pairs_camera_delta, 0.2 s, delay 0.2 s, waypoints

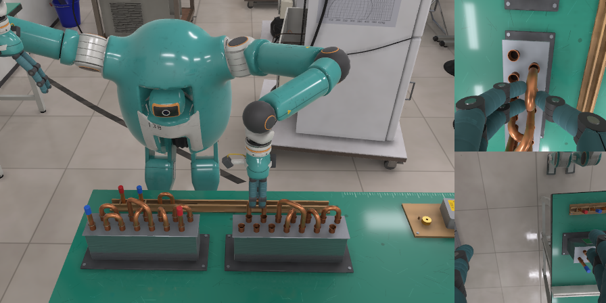R -539 -169 1124, 2 79 61, 100 1 -3, 126, tips 0 -75 146, 12 74 147, -12 74 147. L 74 118 1089, 2 82 57, 3 -57 82, 8, tips 0 13 145, 12 -12 147, -12 -12 146. Base. Camera 1748, -1 -79 -61

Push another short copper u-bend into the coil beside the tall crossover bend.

R: position x=+0 y=+0 z=+0 rotation rx=+0.0 ry=-0.1 rz=+0.1 | L: position x=-1 y=+8 z=+9 rotation rx=-0.1 ry=+0.0 rz=+0.0 grip=-8 thumb thumb_x=+0 thumb_y=-10 thumb_z=-4 index index_x=+0 index_y=+7 index_z=-3 middle middle_x=+0 middle_y=+8 middle_z=-3 | base forward=+0 left=+0 turn_left=+0.0
